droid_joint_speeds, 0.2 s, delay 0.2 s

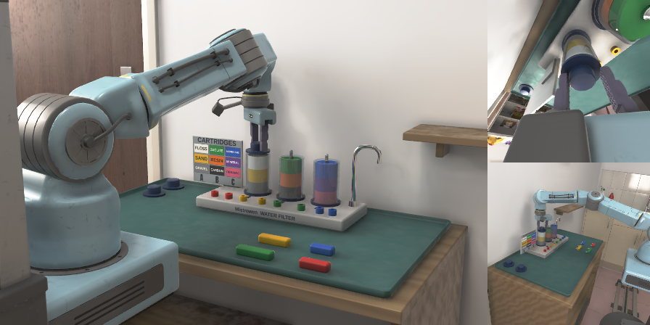R joints 11 75 64 46 149 -99 -83, 756 84 158, 1 -1 -100, -60 -80 0, 43. Torso joints 537. Base. Camera -558 -664 445, 84 50 -22, 51 -86 0

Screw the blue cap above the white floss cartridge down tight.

[-0.04, 0.02, 0.01, -0.10, 0.06, -0.06, 0.00, 0.28, 0.000, 0.000, 0.000, 0.00]
